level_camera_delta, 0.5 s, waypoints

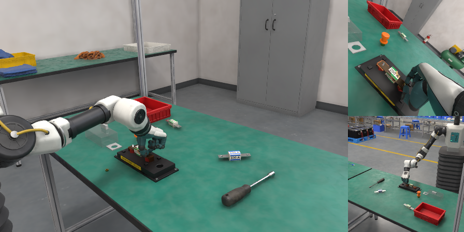R -102 468 889, -7 100 7, 53 -2 85, 0, tips 17 37 105, 19 57 108, 7 43 65, -10 40 58, -21 40 53. Base. Camera 513, -1 35 94, 100 4 0

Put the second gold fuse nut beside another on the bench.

R498502502506415494500t501502499i501494497m500501498r499502498l500501499 B500500500
